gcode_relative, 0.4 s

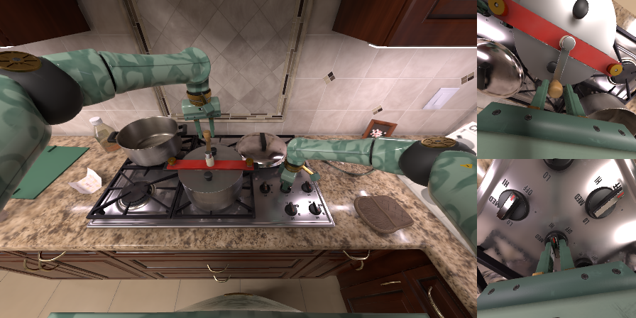R 513 -201 35, 0 0 -100, -86 51 0, 13. L 571 115 263, 1 0 -100, -21 98 0, 31. Base. Head 0 45. Camera 111 1 596, 71 0 -71, 0 -100 0

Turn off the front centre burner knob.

T1 G91 G1 X0.0 Y0.0 Z0.0 A0.0 B0.0 C0.0 S0.0
T2 G91 G1 X-18.2 Y32.8 Z0.3 A-0.2 B0.2 C27.5 S31.1
